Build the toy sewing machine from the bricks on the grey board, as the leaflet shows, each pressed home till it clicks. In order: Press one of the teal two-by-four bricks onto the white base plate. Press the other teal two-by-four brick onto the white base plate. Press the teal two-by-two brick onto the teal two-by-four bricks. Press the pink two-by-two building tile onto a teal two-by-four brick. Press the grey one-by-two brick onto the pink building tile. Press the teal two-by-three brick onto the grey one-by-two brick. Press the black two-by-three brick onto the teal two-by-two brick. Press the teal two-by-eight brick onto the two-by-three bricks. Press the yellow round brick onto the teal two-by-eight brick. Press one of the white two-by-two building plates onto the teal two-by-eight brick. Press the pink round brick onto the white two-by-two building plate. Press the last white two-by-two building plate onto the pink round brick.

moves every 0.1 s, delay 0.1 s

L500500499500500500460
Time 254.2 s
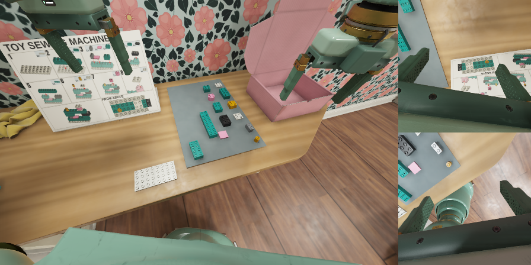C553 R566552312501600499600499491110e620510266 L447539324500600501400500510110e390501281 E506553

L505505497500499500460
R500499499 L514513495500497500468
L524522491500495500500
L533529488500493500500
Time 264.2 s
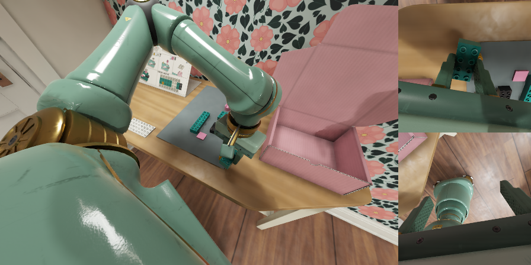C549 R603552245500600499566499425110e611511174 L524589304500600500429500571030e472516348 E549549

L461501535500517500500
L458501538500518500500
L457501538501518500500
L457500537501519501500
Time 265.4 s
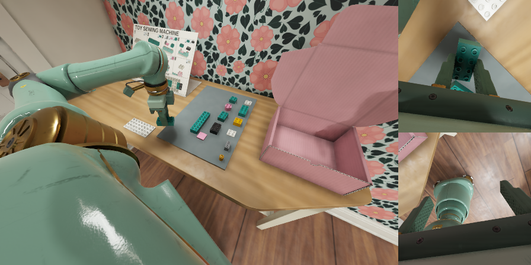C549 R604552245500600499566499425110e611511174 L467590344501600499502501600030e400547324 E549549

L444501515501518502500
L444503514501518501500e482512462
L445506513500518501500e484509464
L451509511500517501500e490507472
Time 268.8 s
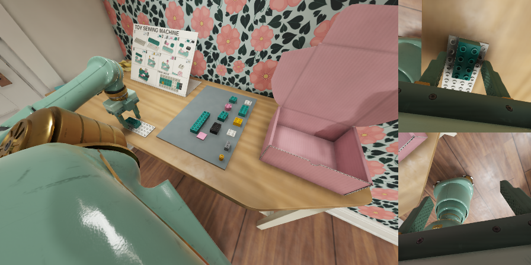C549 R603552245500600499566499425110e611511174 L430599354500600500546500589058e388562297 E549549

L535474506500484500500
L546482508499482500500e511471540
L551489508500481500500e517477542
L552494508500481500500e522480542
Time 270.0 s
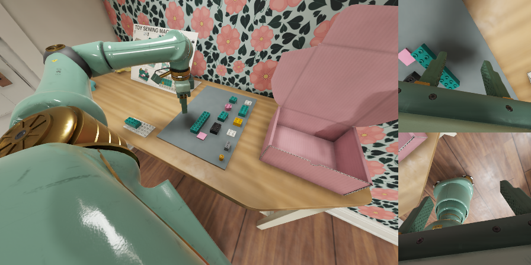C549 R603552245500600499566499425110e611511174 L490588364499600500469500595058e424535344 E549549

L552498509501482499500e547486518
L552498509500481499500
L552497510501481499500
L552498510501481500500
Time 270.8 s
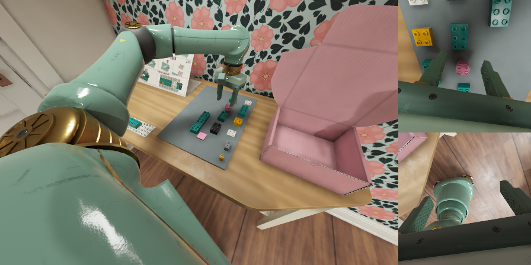C549 R603552245500600499566499425110e611511174 L533587371499600499426500568058e464528351 E549549

L538507508502486499500
L525510506502489499500
L514511505501492499500
L505507504
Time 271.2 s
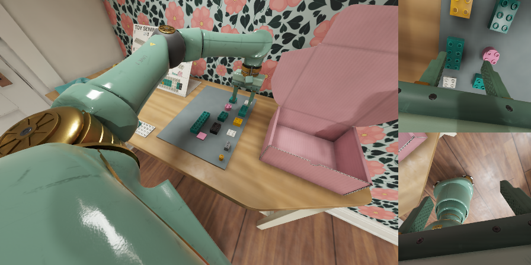C549 R603552245500600499566499425110e611511174 L550591374500600499413500549058e483531348 E549549

hold
hold
L499499500
hold
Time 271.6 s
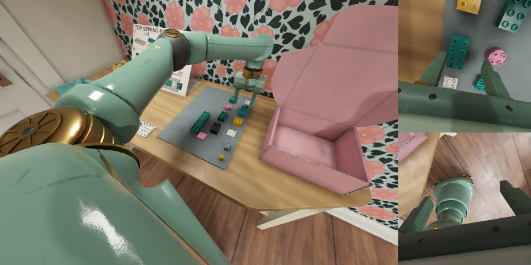C549 R603552245500600499566499425110e611511174 L551593374500600500412500548058e484531348 E549549

hold
hold
L499499500
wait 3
L503502499501500500488
L506505497
L507506496
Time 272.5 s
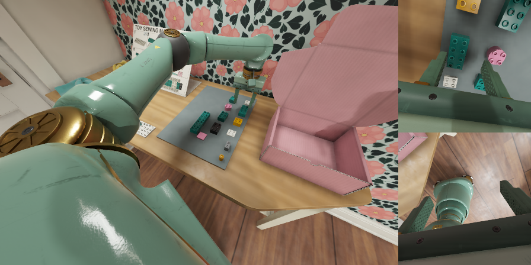C549 R604552245500600499566499425110e611511174 L552593374500600501412500548046e485532347 E549549

L507506497501499500500
L505509498
L501513499
L499513499
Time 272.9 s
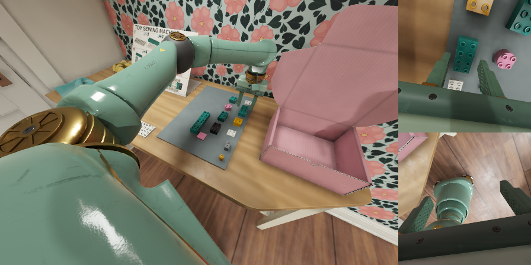C549 R603552245500600499566499425110e611511174 L554597373500600501412499547046e487534347 E549549

L499510499
L500506500
L500504500
hold
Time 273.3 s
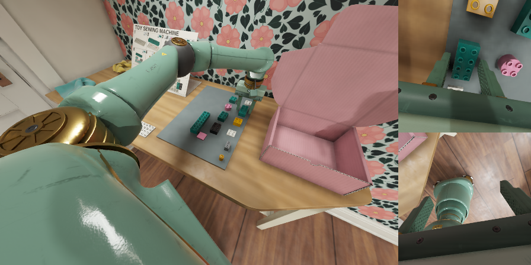C549 R603552245500600499566499425110e611511174 L554601373500600501412499547046e487536347 E549549

hold
L499499500500500500474
hold
hold
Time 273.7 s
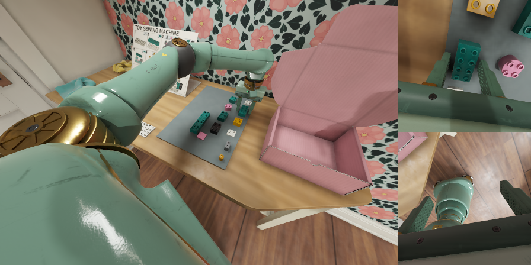C549 R603552245500600499566499425110e611511174 L554602373500600501412499547035e487536347 E549549

hold
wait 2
L499487499500502500500e499490500
L497474499500505500500
L486466496500510500500
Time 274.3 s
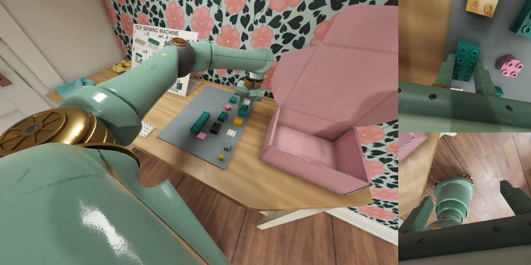C549 R603552245500600499566499425110e611511174 L554600373500600501412499548031e487534347 E549549

L473466493500515500500
L461473490499518500500
L454483489499519501500
L451492488499519501500
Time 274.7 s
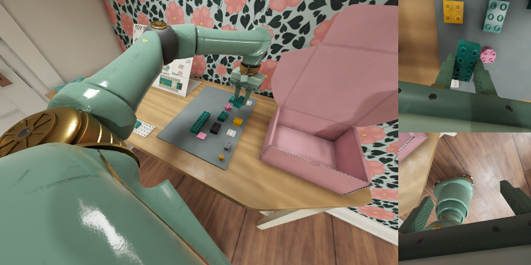C549 R603552245500600499566499425110e611511174 L542586370501600502426499567031e468527351 E549549

L450497487499519501500
L449499487499519501500
L449500487499519501500
L449501487499519501500
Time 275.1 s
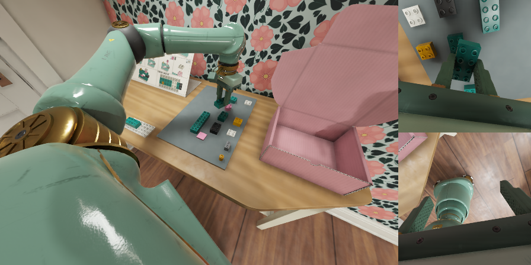C549 R603552245500600499566499425110e611511174 L521585365501600502447499585031e446529350 E549549

L449501487499519501500
L449501487500518501500
L449501487500518501500
L449501488499519501500
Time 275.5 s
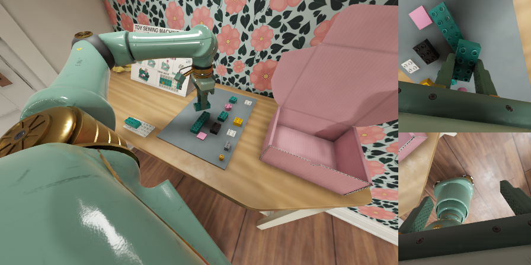C549 R603552245500600499566499425110e611511174 L502585360501600502469499595031e430533346 E549549

L449501488499519501500
L450501487500519501500
L450501487500519501500
Re500500499 L449502488500519501500e463519464
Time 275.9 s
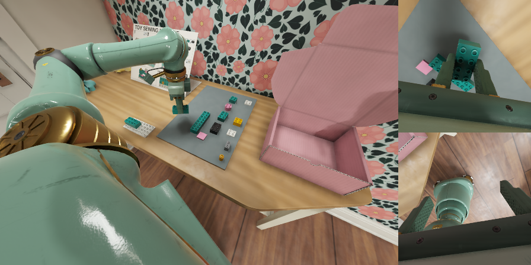C549 R603552245500600499566499425110e611511174 L481586355501600501496499600031e410539335 E549549

L449503488499518501500e465522460
L450504487499518501500e469522458
L451507487500518501500e474521456
L457510490500517501500e479521459
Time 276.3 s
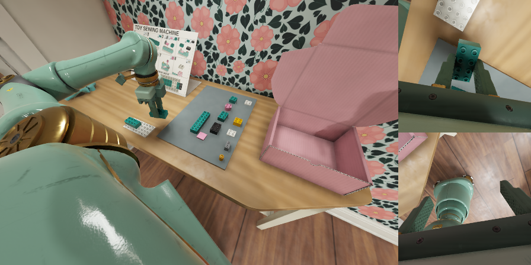C549 R603552245500600499566499425110e611511174 L459587350501600501523499597031e395548318 E549549

L466513492500515501500e487522466
L477515495500511501500
L487515496500508501500
L494510498
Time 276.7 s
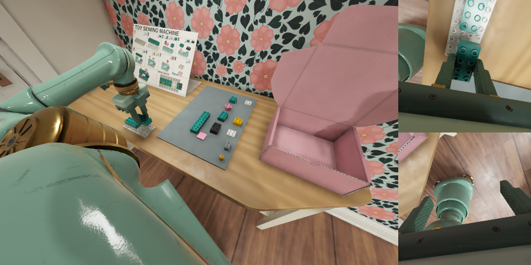C549 R604552245500600499566499425110e612511174 L444593346501600501545499589031e389558302 E549549

hold
hold
hold
L501501500
L502504500
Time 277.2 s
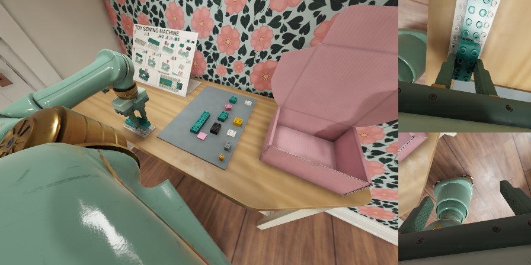C549 R604552245500600499566499425110e611511174 L443595346500600501547499588031e389559301 E549549

L502510500
L500514499
L499512500500500499500
L498508501e503510497
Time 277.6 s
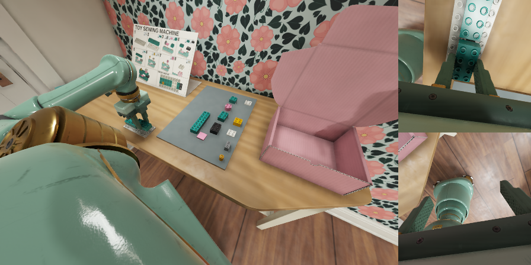C549 R604552245500600499566499425110e611511174 L444600346500600501547499588031e389562301 E549549

L498505500
L499504500
L500504500
L500505500
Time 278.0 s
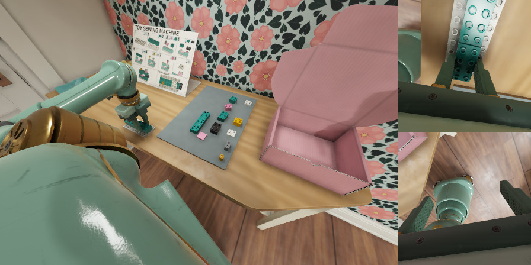C549 R603552245500600499566499425110e611511174 L443602346501600501547499588031e390564300 E549549

L500509499
L500512499
L500511499499500500500
L500510499
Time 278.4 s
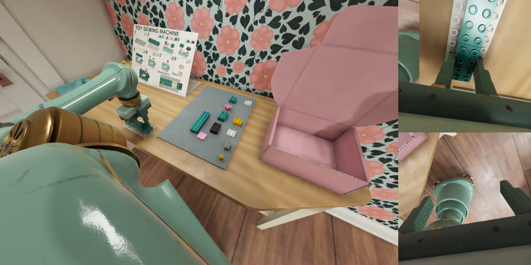C549 R604552245500600499566499425110e611511175 L443603347500600502547498588031e390565300 E549549

hold
hold
L500505499
L500502499499500500510
L500500499e501503500
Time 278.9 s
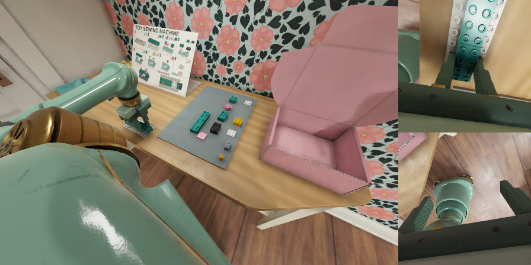C549 R603552245500600499566499425110e611511174 L443603346500600501547499588041e390564299 E549549

L500498500499500500504e501503501
Le500498502
L500497500500500500513
L500487500
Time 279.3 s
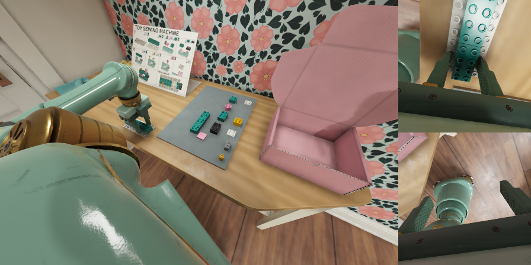C549 R603552245500600499566499425110e611511174 L443602346500600500547500588058e390564300 E549549

L504476501
L518472508500501500500e505478527
L533474516e516476544
L542481521500501500500e522474549
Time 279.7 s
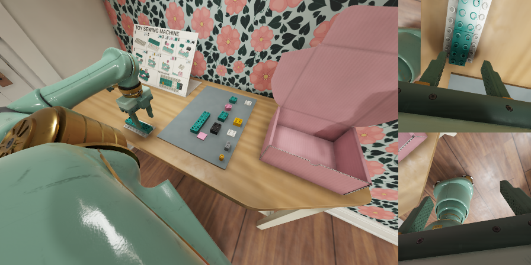C549 R604552245500600499566499425110e612511174 L451592350500600501548499588058e392555311 E549549

L546489522500501500500e528476548
L548494522500501500500e531475545
L548496523500501500500e535473541
L549498523500502499500e538473537
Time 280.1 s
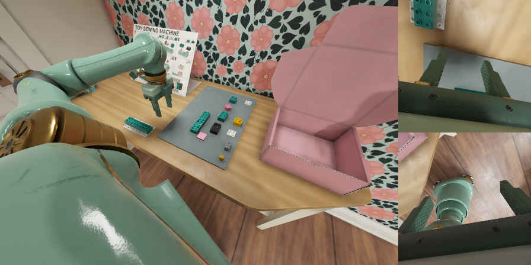C549 R604552245500600499566499425110e611511174 L471589360499600500549501587058e406544331 E549549

L549498524
L548499523501501499500
L548499524501501499500
L549498524
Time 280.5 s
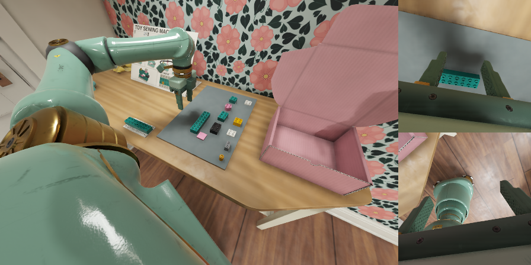C549 R603552245500600499566499425110e611511174 L492588370499600500551500586058e425532344 E549549

L549498523500502499500
L548498523e551487514
L548498524501501499500e552490510
L548498525502501499500e555493507
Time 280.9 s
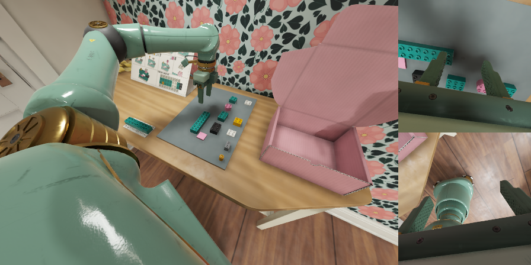C549 R604552245500600499566499425110e611511174 L513587379500600499552501585058e447527350 E549549

L549499524e557497503
L548501524501501500500
L547502525501502500500
L542505522
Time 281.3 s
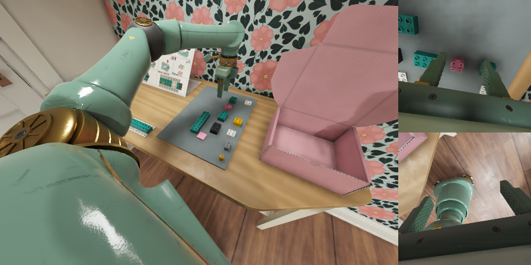C549 R603552245500600499566499425110e611511174 L534587389499600499554501584058e474528350 E549549

L535508518501501499500
L524511513
L513512508
L504508505
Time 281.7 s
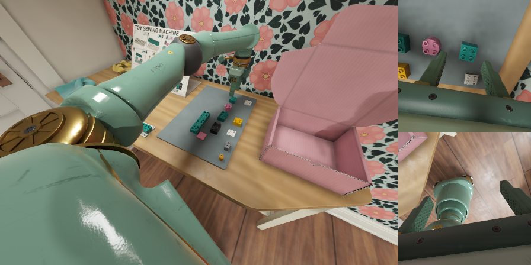C549 R603552245500600499566499425110e611511174 L545591394500600498555502584058e492533344 E549549

hold
L499500502
hold
hold
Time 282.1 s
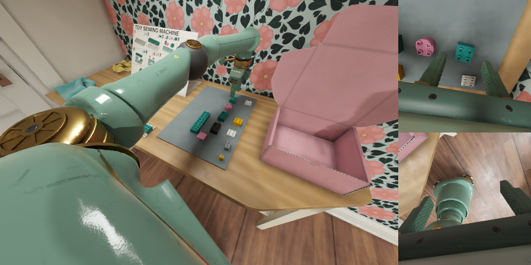C549 R603552245500600499566499425110e611511174 L546592395500600499555501584058e496536343 E549549

L499509499501501499488
L498518499502501499500
L498522500
L499519500
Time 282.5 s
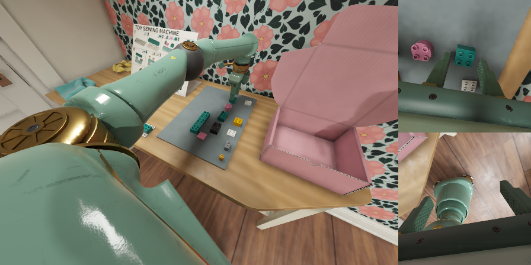C549 R604552245500600499566499425110e611511174 L545599395501600501556499583046e493538344 E549549

L500513499
L500505500
L499501500
hold
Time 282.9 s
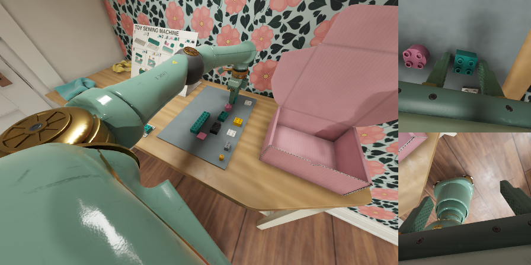C549 R603552245500600499566499425110e611511174 L545602395501600501556499583046e493540344 E549549

hold
L500499499500500500474
hold
hold
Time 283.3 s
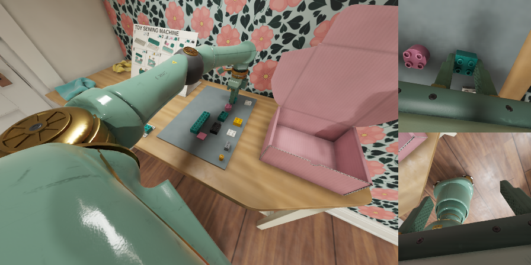C549 R603552245500600499566499425110e611511174 L545602395501600501556499583031e493540344 E549549

L499500500
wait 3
L499487500
L497474498
L486465493500499500500e472472511
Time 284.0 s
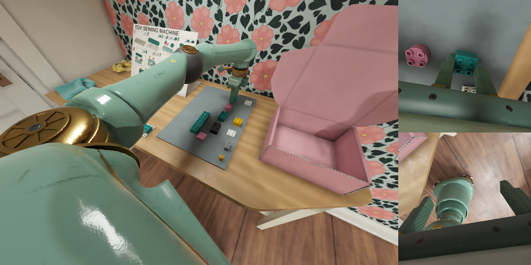C549 R603552245500600499566499425110e611511174 L545597395501600501556498583030e491537345 E549549

L473464486
L460472479499498500500
L454483475
L451492474
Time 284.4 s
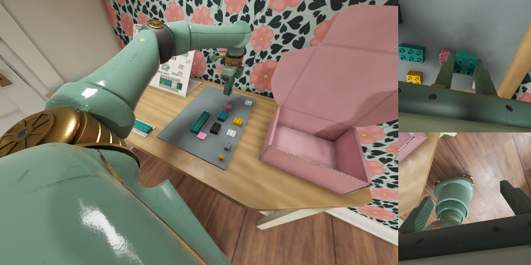C549 R604552245500600499566499425110e611511174 L530586387501600503554497584030e467526351 E549549

L450497474498499501500e440495499
L450500474
L450501474499499501500
L451501474499498501500
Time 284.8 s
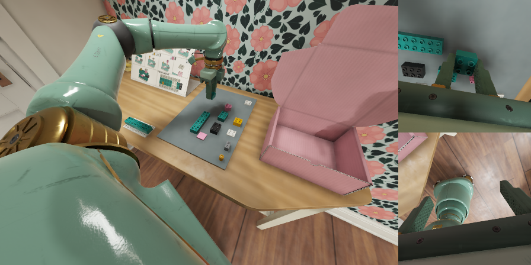C549 R604552245500600499566499425110e611511174 L512585378501600502553498585031e448525350 E549549

L451501474
L450501474
L450501474499499501500
L451500474
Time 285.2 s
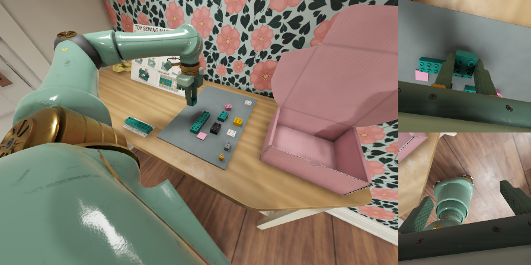C549 R604552245500600499566499425110e611511174 L489586366501600502551498586030e420534341 E549549

L451500475499499501500
L450502475499498501500
L450502475e465534463
L451504475499499501500
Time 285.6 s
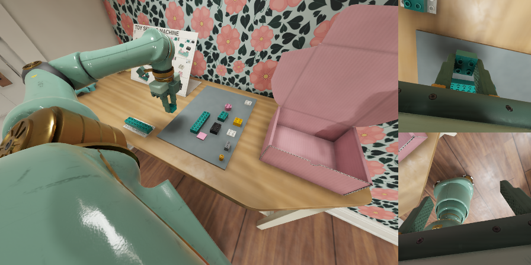C549 R604552245500600499566499425110e611511174 L468587355501600502549498587030e402547327 E549549

L453507475499499501500
L458510478
L465513482
L476515488499499501500
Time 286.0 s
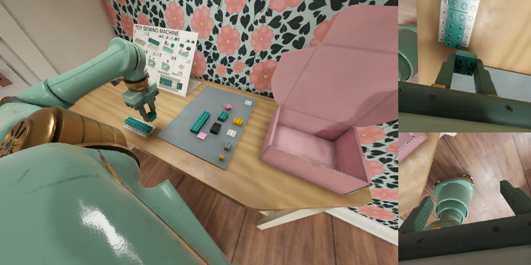C549 R604552245500600499566499425110e611511174 L450591346501600501548499588031e391557309 E549549

L487515493
L495510497
hold
L499500500
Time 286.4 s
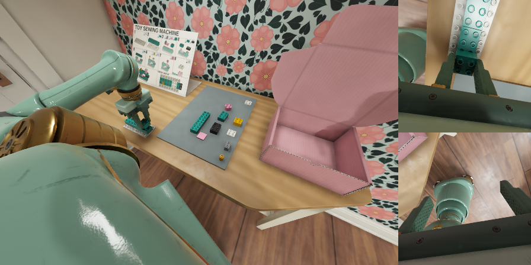C549 R604552245500600499566499425110e611511174 L447595344500600501548500588031e390560304 E549549

hold
hold
L500503500
L500506500501500500500
L500506500
